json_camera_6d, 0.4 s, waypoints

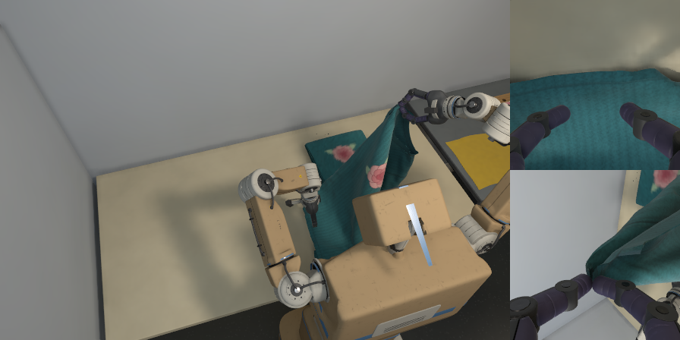R 435 -185 1198, -52 -14 84, 19 94 27, 0, tips 0 -10 144, 0 5 143. L 216 174 1541, 17 56 81, -14 -80 58, 44, tips 0 31 146, 0 -30 146. Base. Camera 1409, -3 -60 -80
{"right": {"position": [0.435, -0.185, 1.198], "rotation": [0.833, -0.299, 0.466, 0.188, 0.945, 0.269], "gripper": 0.000, "thumb": [0.000, -0.010, 0.144], "index": [0.000, 0.005, 0.143]}, "left": {"position": [0.216, 0.174, 1.541], "rotation": [-0.975, 0.214, 0.061, -0.140, -0.804, 0.578], "gripper": 0.044, "thumb": [0.000, 0.031, 0.146], "index": [0.000, -0.030, 0.146]}, "base": [0.000, 0.000, 0.000]}

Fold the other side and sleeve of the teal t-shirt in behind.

{"right": {"position": [0.435, -0.185, 1.198], "rotation": [0.833, -0.299, 0.466, 0.188, 0.944, 0.270], "gripper": 0.000, "thumb": [0.000, 0.013, 0.130], "index": [0.000, -0.025, 0.122]}, "left": {"position": [0.223, 0.217, 1.510], "rotation": [-0.978, 0.188, -0.087, -0.203, -0.777, 0.597], "gripper": 0.046, "thumb": [0.000, 0.032, 0.146], "index": [0.000, -0.030, 0.146]}, "base": [0.000, 0.000, 0.000]}
